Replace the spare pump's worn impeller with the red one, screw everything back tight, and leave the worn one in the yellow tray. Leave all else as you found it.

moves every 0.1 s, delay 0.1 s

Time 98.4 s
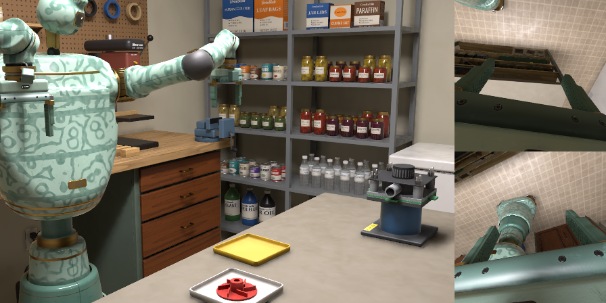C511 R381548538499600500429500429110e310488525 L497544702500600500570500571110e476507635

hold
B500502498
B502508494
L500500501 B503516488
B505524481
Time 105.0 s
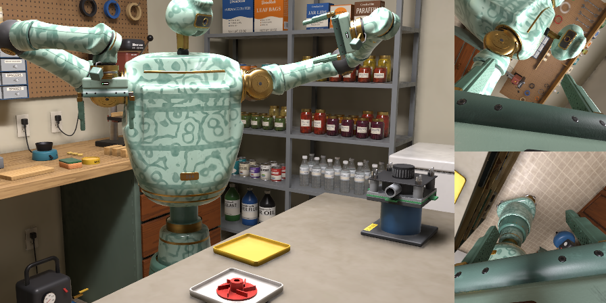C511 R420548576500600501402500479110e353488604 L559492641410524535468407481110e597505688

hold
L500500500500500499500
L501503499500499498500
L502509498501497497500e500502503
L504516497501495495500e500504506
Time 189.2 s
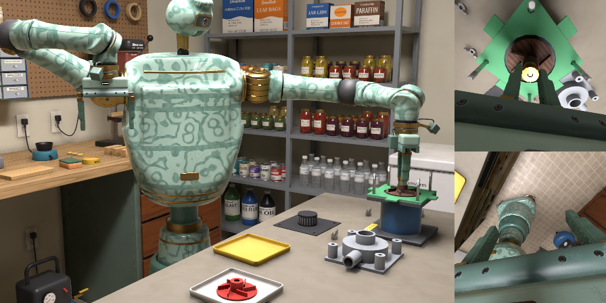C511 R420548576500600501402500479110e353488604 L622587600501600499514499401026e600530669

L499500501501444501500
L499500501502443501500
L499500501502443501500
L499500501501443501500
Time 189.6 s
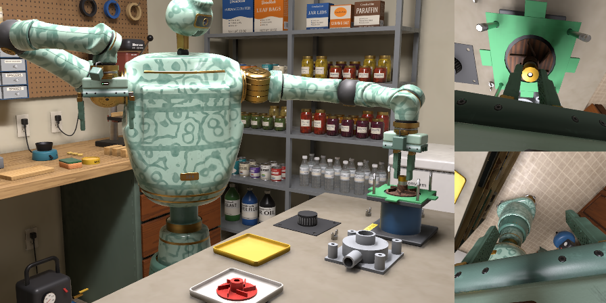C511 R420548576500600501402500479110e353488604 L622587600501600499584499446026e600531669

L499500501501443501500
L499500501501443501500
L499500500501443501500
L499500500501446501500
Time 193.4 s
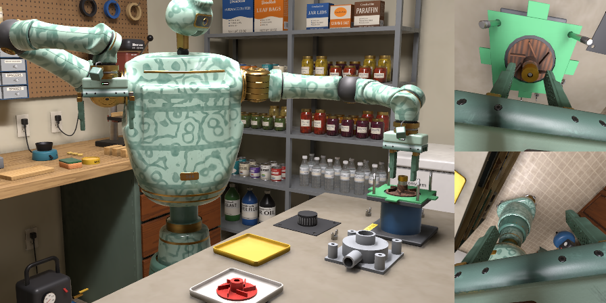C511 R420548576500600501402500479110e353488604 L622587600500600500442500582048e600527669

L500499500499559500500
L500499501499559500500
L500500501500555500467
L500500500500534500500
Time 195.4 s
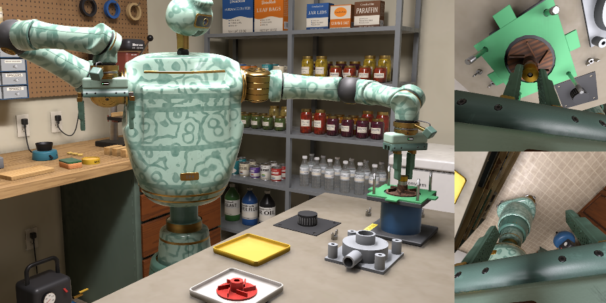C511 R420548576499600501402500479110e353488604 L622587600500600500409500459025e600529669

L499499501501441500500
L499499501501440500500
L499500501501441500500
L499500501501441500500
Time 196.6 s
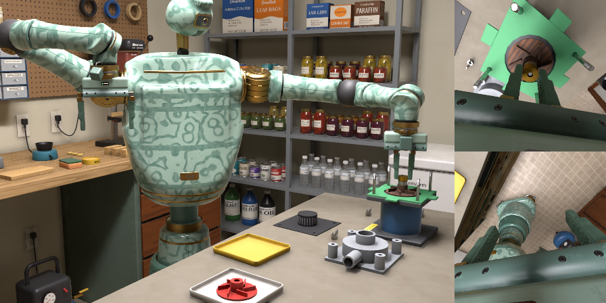C511 R420548576500600501402500479110e353488604 L622587600501600499600499494025e600531669

L499500500501445501500
L499500500500466501500
L499500500500488501500
hold
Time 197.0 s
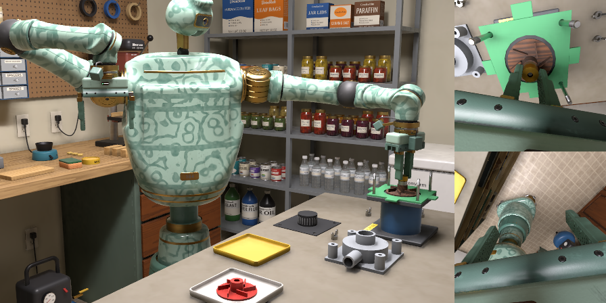C511 R420548576500600501402500479110e353488604 L622587600500600500584500554025e600532668

hold
L499500500500500500510
L499500500499500500508
hold
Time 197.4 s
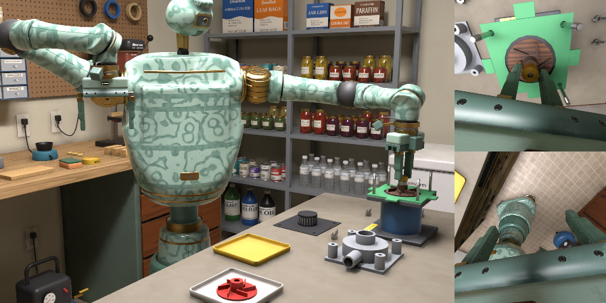C511 R420548576500600501402500479110e353488604 L622587600500600500584499555034e600532669

L501499501
L500499501500513500515
L500499500500537500500
L500499500500554500500
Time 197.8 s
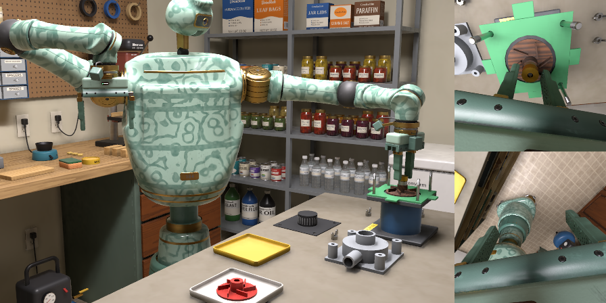C511 R420548576500600501402500479110e353488604 L622587600500600500591500542048e600532669

L500500501500559500500
L500499501499558500500
L500499500499558500500
L500500500500559500500
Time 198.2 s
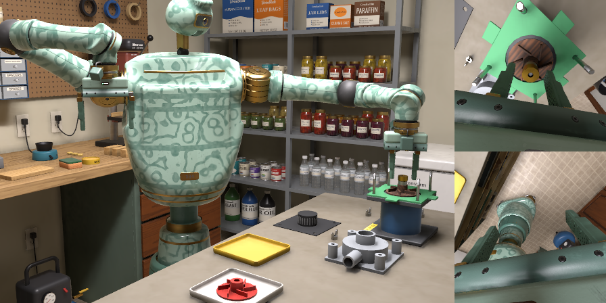C511 R420548576500600501402500479110e353488604 L622587600500600499590499457048e600531669

L500500500500558500500
L500499500500559500500e500494501
L500499501499560500500
L500499501499559500500
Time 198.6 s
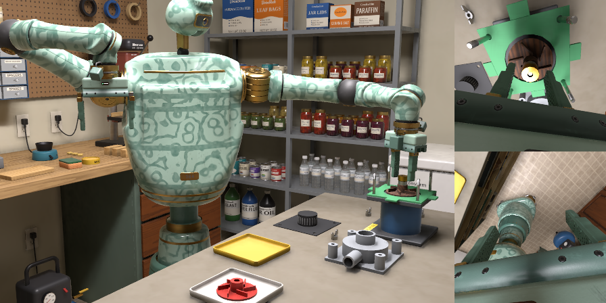C511 R420548576499600501402500479110e353488604 L622587600500600500524500403048e600529669

L500500501500559500500
L500499500500559500500
L500500500499558500500
L500500500499558500500
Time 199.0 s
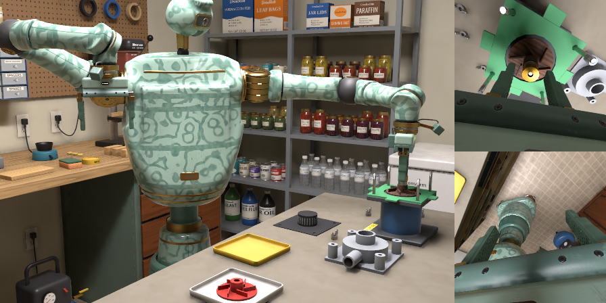C511 R420548576500600501402500479110e353488604 L622587600500600500440500420048e600529669

L500499501500558500500
L499499500500559501500
L499499500499560501500
L500500500499559500500
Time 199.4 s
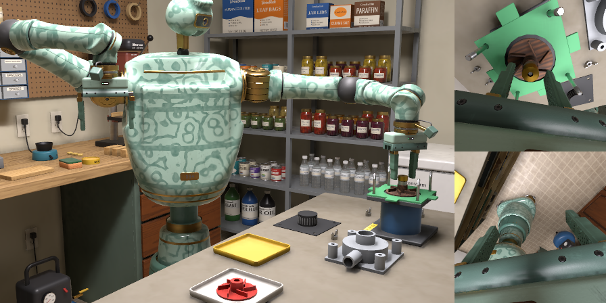C511 R420548576500600501402500479110e353488604 L622587600500600500400500496048e600528669

L501499501499558500500
L500499500500558500500
L500500500500559500500
L500500500499559500500
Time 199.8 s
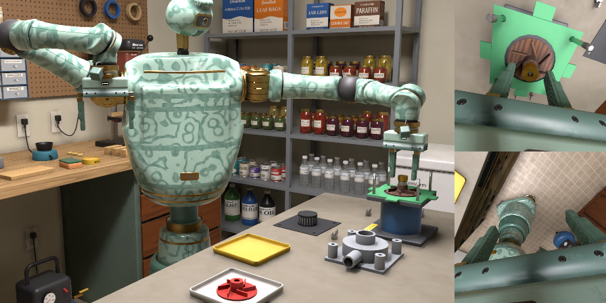C511 R420548576500600501402500479110e353488604 L622587600500600500433500575048e600527668

L500499501499559500500
L499499501500559500500
L499500500500559500500
L500500500500545501467
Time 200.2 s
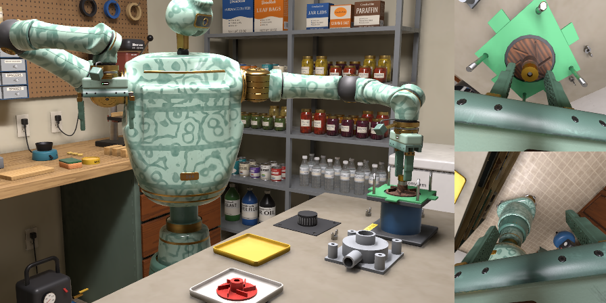C511 R420548576500600501402500479110e353488604 L622587600501600500516500599048e600527669

L500499501500522500500
L500499500500506500500
hold
L500499500500486500500
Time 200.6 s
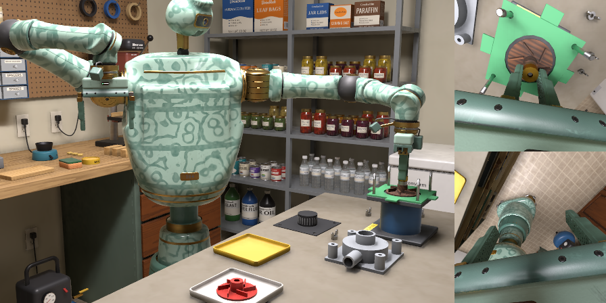C511 R420548576500600501402500479110e353488604 L622587600500600500546500589024e600527669

L500499500500463500500e500498501
L500499501501447500500
L500499501501442500500
L500499500501442500500
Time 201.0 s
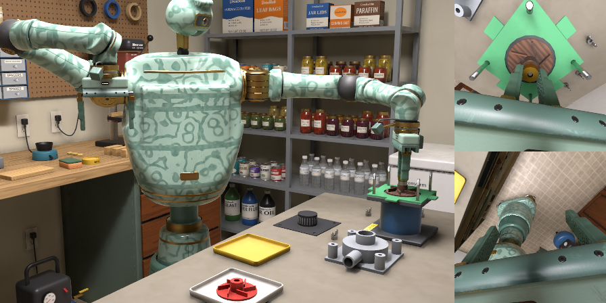C511 R420548576500600501402500479110e353488604 L622587600500600499489500599024e600527669

L500499501501441500500
L500499501501441500500
L500499501501441500500
L500499501501440500500
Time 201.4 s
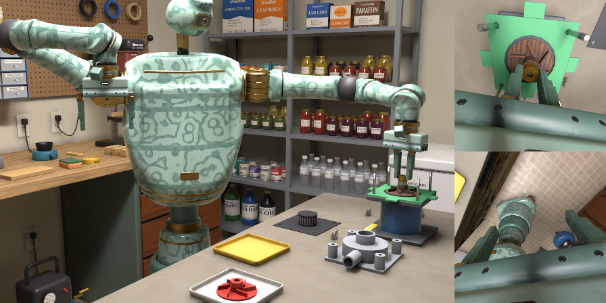C511 R420548576500600501402500479110e353488604 L622587600500600499416501555024e600528669

L500499501502440500500
L499499501502442500500
L499500501501441500500
L499500501501441500500e500497500
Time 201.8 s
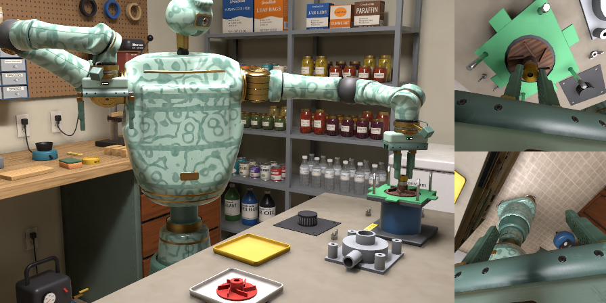C511 R420548576500600501402500479110e353488604 L622587600501600499405500469024e600529669

L499500501501441500500
L499500501501441500500
L499500501501442500500
L499500501501441500500
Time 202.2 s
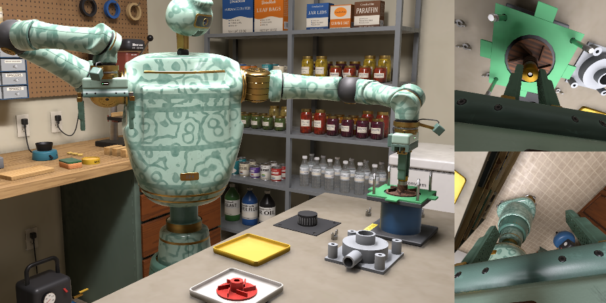C511 R420548576500600501402500479110e353488604 L622587600501600499464500407024e600528669

L499500501501441501500
L499500501501441501500
L499500501501441500500
L499500501501442500500
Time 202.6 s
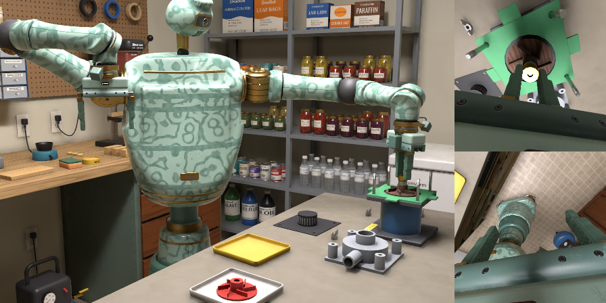C511 R420548576500600501402500479110e353488604 L622586600500600499549499413024e600530669

L499500500501441501500
L499500500501441501500
L499500500501441501500
L499500501501441501500
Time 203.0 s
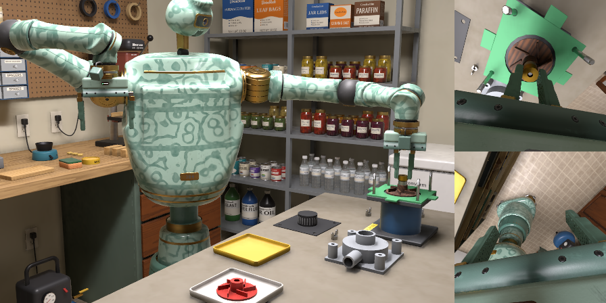C511 R420548576500600501402500479110e353488604 L622586600501600499599499483024e600531669

L499500501501441501500
L499500500501455501500
L499500500501478501500
L499500500500494501500
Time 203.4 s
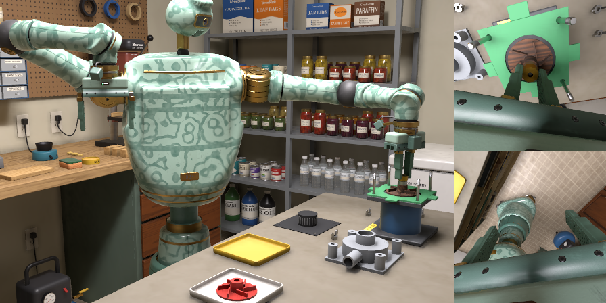C511 R420548576500600501402500479110e353488604 L622586600501600500585500553024e600532669

hold
hold
L499500500500500501510
L499500500500500501509
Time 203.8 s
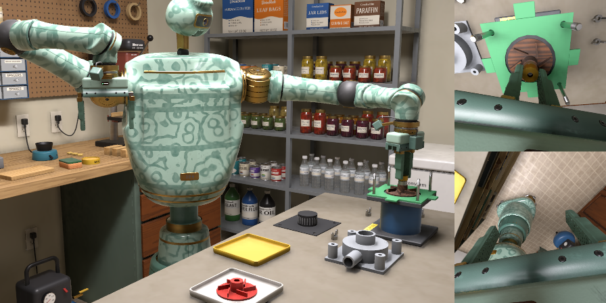C511 R420548576500600501402500479110e353488604 L622586600500600500583500555026e600532669

hold
hold
L500499501500513500515
L500499501499537500500
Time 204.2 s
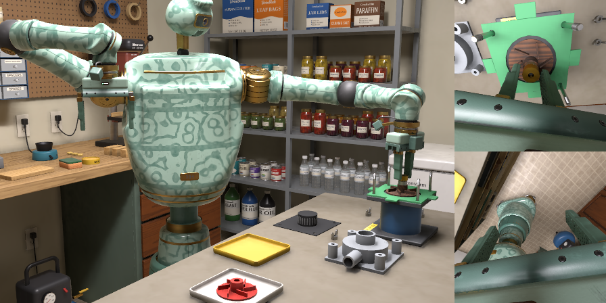C511 R420548576500600501402500479110e353488604 L622587600500600500587500549045e600532669

L500499500499553500500
L501499500499559500500
L500500501500559500500
L500500501500559500500
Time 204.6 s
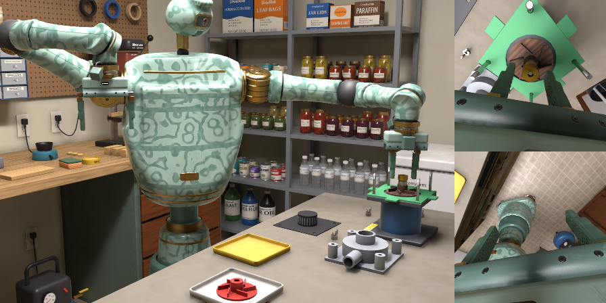C511 R420548576500600501402500479110e353488604 L622586600500600500595500467048e600531669

L500500500499559500500
L500499500499559500500
L500499501499559500500
L500499501499558500500e501494499
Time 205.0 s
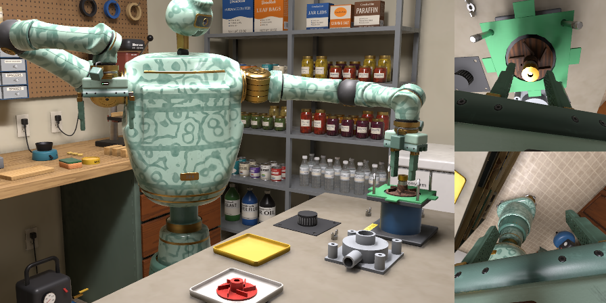C511 R420548576500600501402500479110e353488604 L622586600500600500534500406048e600530669

L500499500499558500500
L500499500499558500500
L500500501500559500500
L500500500499558500500
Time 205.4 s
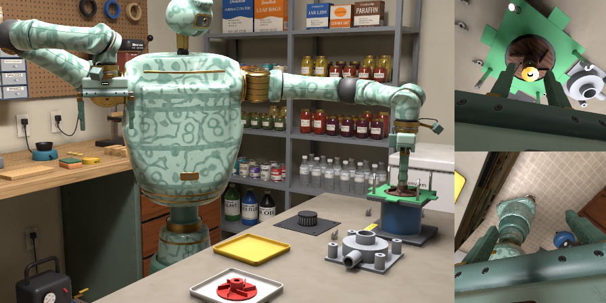C511 R420548576500600501402500479110e353488604 L622586600500600500449500414048e600528669

L500500500499559500500
L500499501499559500500
L500499501499559500500
L500499500500558500500
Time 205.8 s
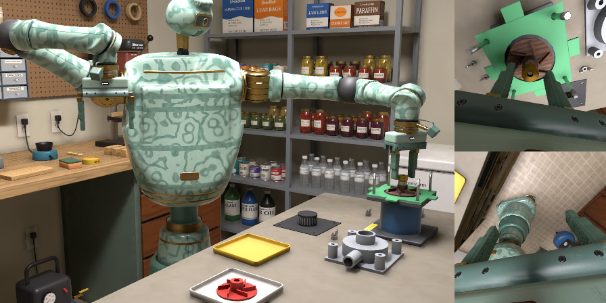C511 R420548576500600501402500479110e353488604 L622586600500600499401500485048e600528669

L500499500500558500500
L500500500499559500500
L500500501499559500500
L499499500500560500500
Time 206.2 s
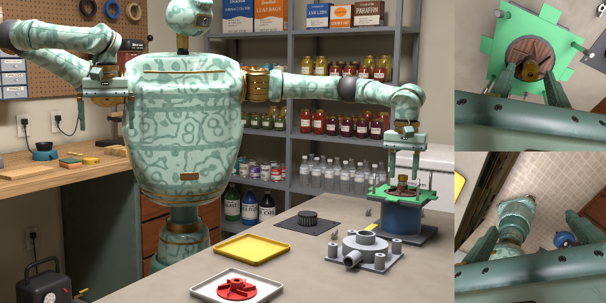C511 R420548576500600501402500479110e353488604 L622587600500600500426501567048e600527669

L499499500500559500500
L500500500500558501500
L500500501499559501500
L500499500499559500500
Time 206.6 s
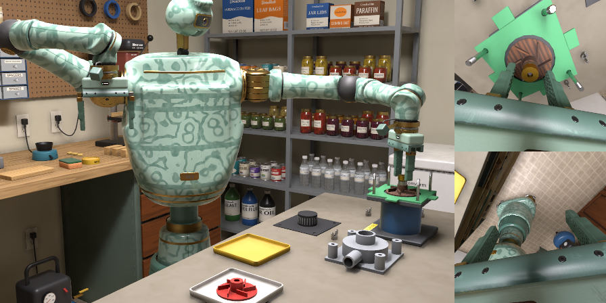C511 R420548576500600501402500479110e353488604 L622587600500600500505500600048e600527669

L500499501500546500467
L499500500500522500500
L500500500500505500500
hold
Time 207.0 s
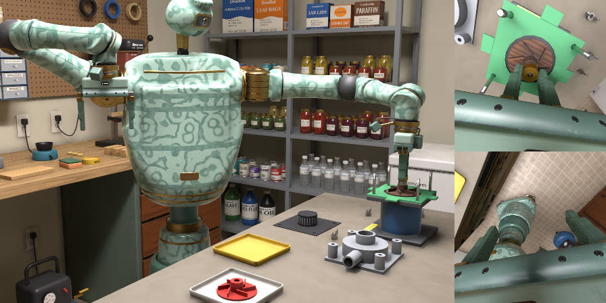C511 R420548576500600501402500479110e353488604 L622586600500600500545500589026e600527669

L500500500500486500500
L500500500500463500500
L500500500501447500500e500498499
L500500500501442500500
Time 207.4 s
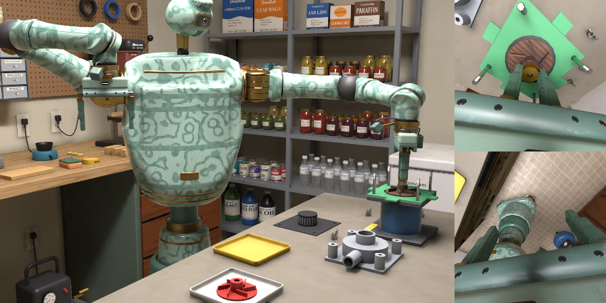C511 R420548576500600501402500479110e353488604 L622586600500600499500501600025e600527669

L500500501501441500500
L500500501501441500500
L500500501501441500500
L500500501501441500500
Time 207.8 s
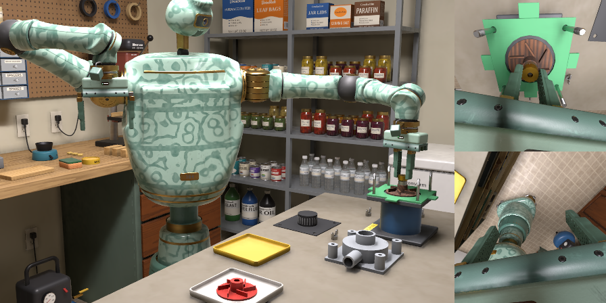C511 R420548576500600501402500479110e353488604 L622586600500600499422501563025e600527669

L500500501502442500500
L500500501502441501500
L500500501501442501500
L499500501501440500500
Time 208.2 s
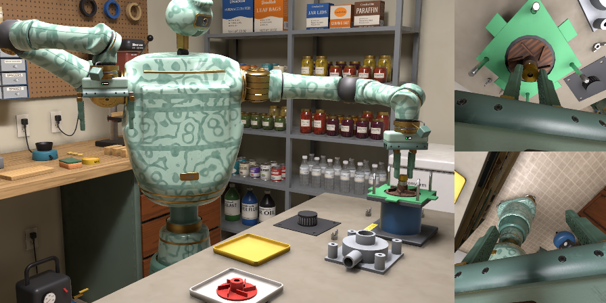C511 R420548576500600501402500479110e353488604 L622586600500600499402500480025e600528669

L499500501501441500500
L499500501500441500500
L499500501501441500500
L499500501501442501500
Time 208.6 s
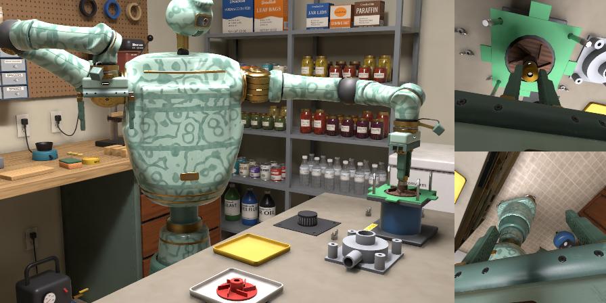C511 R420548576500600501402500479110e353488604 L622586600501600500453500412025e600529669

L499500501501441500500e500499500
L499500501501441500500
L499500501501442500500
L499500501501441500500
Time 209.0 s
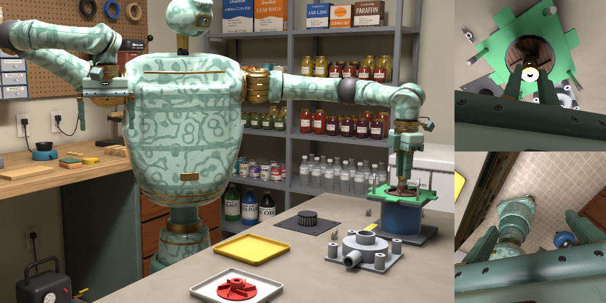C511 R420548576500600501402500479110e353488604 L622586600501600499540499408025e600529669

L499500500501442500500
L499500500501440501500
L499500500501441501500
L499500500501441501500
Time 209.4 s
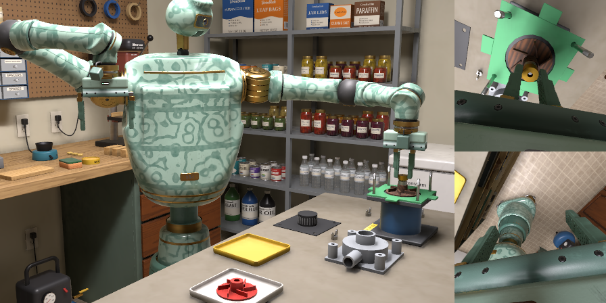C511 R420548576500600501402500479110e353488604 L622586600501600499596499472025e600531669

L499500500501441501500
L499500500501441501500
L499500500500454501500
L499500500500478501500
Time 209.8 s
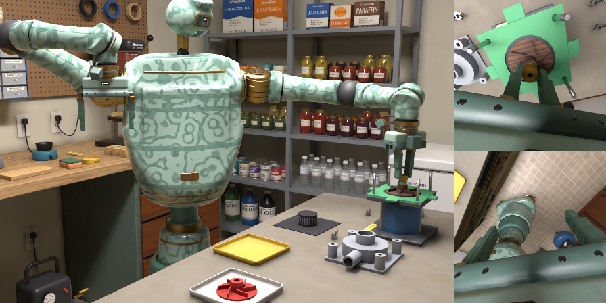C511 R420548576500600501402500479110e353488604 L622586600501600500586499551025e600532669

L500500500500494501500
hold
hold
L500500500500500500510
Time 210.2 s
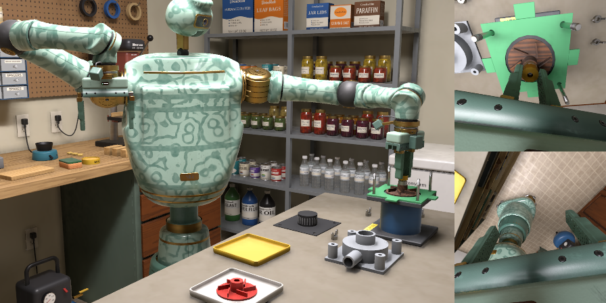C511 R420548576500600501402500479110e353488604 L622586600500600500583500555025e600532669

L500500500500500500508
hold
hold
L499500501499513501515
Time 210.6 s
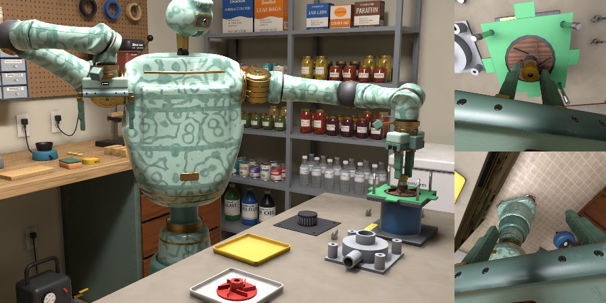C511 R420548576500600501402500479110e353488604 L622586600500600500583499555033e600532668

L499500500499535501500
L500499500499550500500
L500499500499555500500
L500499501500556500500e500494500
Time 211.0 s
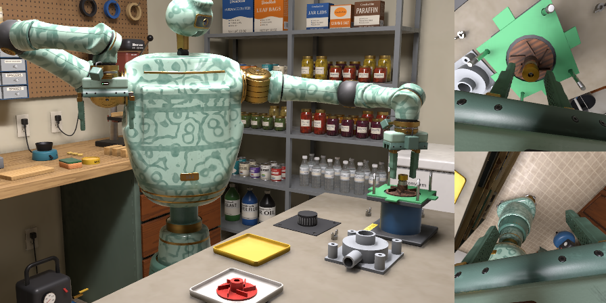C511 R420548576500600501402500479110e353488604 L622586600500600499600500493048e600531669

L500499501500556500500
L500499500499555500500
L500500500499556500500
L500500500499555500500
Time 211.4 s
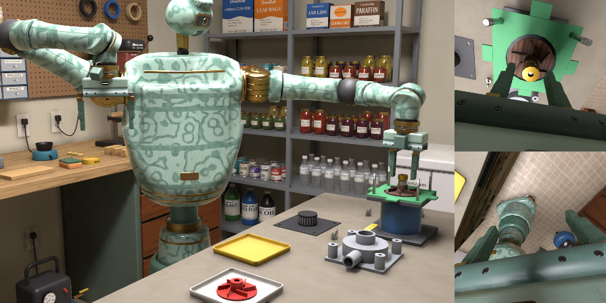C511 R420548576500600501402500479110e353488604 L622586600500600500561500421048e600530669

L500500501499555500500
L500499501499555500500
L500499500500556500500
L500500500500556500500
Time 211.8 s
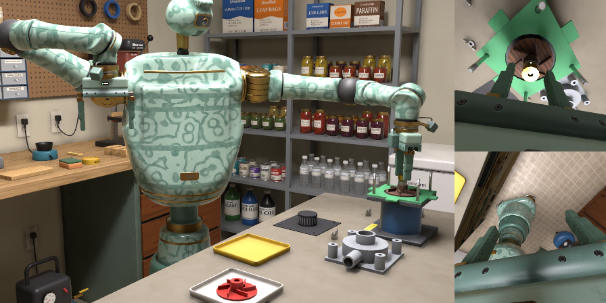C511 R420548576500600501402500479110e353488604 L622586600500600500483500402048e600529669

L500500500499556500500
L500499501499555500500
L500499501499555500500
L500499500499556500500
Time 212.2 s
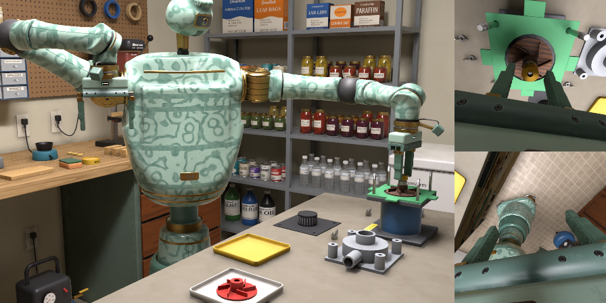C511 R420548576500600501402500479110e353488604 L622586600500600500415500448048e600528669

L500499500499555500500
L500500500500556500500
L500500501500556500500
L499499500500543500467
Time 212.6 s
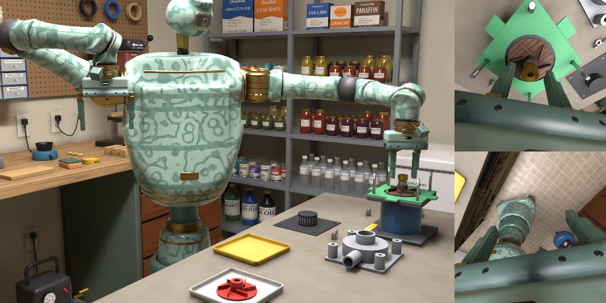C511 R420548576500600501402500479110e353488604 L622586600500600500404500528048e600528669

L500499500500521500500
hold
L500500501
L500500501500486500500
